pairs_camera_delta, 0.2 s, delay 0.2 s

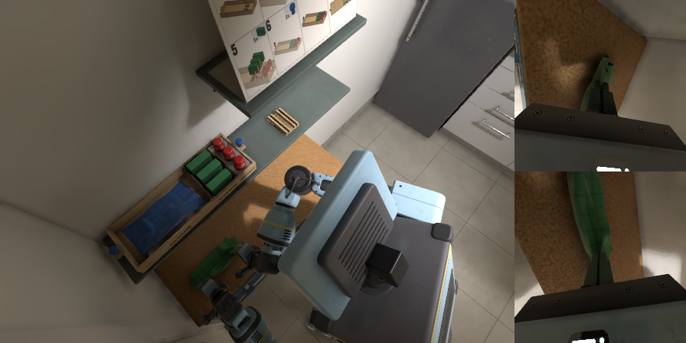R -83 328 1173, -58 4 81, -54 -76 -35, 2. L -198 435 1125, -50 -3 87, -56 -75 -35, 2. Base. Camera 1978, -4 -44 -90

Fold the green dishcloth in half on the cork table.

R: position x=+14 y=+22 z=+16 rotation rx=+1.8 ry=-1.4 rz=+0.6 grip=-2 | L: position x=+14 y=+22 z=+16 rotation rx=+1.7 ry=-1.5 rz=+0.7 grip=-2
